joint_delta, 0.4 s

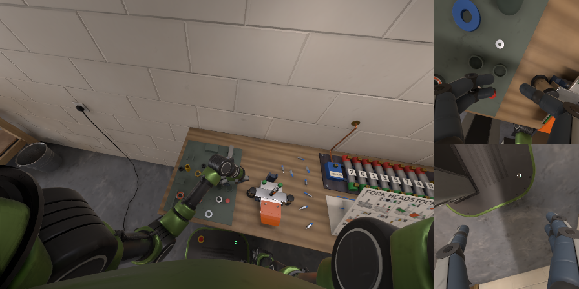R joints 21 -15 32 -3 -51 -1, 32 -206 538, 8 -3 -100, 95 -29 9, 126, tips 0 -75 146, 12 74 147, -12 74 147. L joints -34 -2 103 30 -74 131, 393 -54 905, 0 0 -100, 15 -99 0, 37, tips 0 28 130, 12 -27 131, -12 -26 131. Torso joints 735. Base. Camera 100 5 1726, 53 4 -84, 8 -100 0

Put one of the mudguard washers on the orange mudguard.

R497500500502500501500t500500500i500500500 L570535397520549437488t500496500i500503500m500503500 B500500500
